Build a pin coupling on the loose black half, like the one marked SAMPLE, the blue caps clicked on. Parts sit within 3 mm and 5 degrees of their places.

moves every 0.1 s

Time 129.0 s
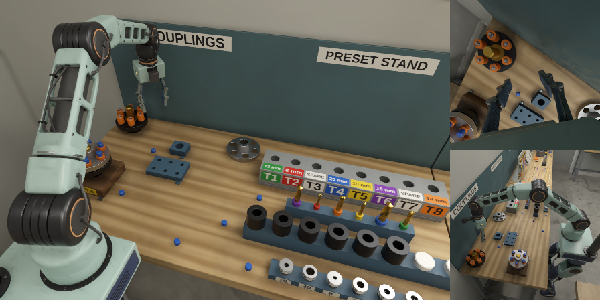C541 R432662502493599509586501552072e423566412

R548506485499508499500
R549507484499508500500
R549507485499507500500
R549507484499507499500
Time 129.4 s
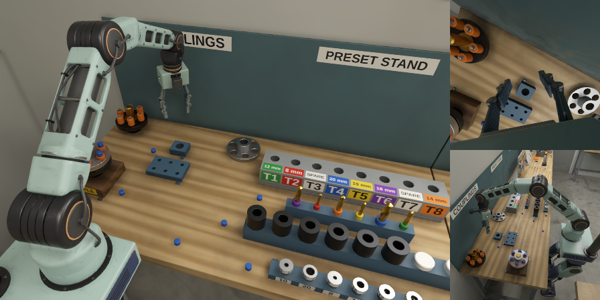C541 R454665495494599509591502542072e432565410

R548508484499507499500
R548508485500508499500
R549509485500508499500
R549509484499507500500
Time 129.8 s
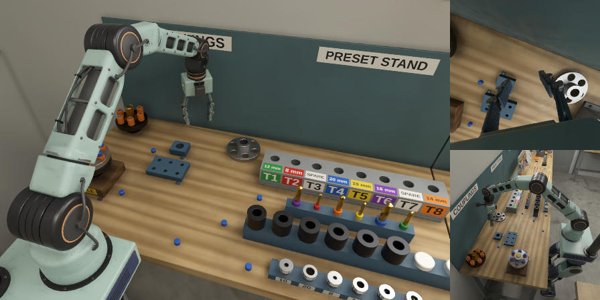C541 R476669488496600509595501531072e441566409

R549510484499507500500
R548510485499508499500
R548511485499508499500
R546511485499507499500
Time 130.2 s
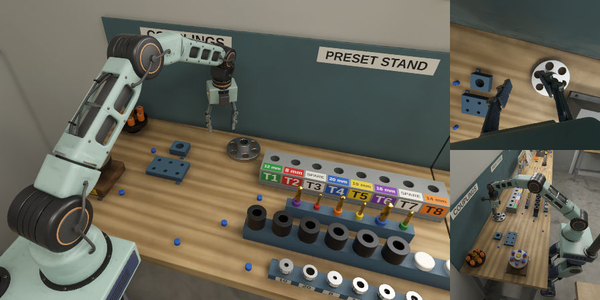C541 R497673482497600507598501519072e451571408

R544512486500507500500
R539511488500507500500e517517501
R531511490500506499500e513515502
R521509494
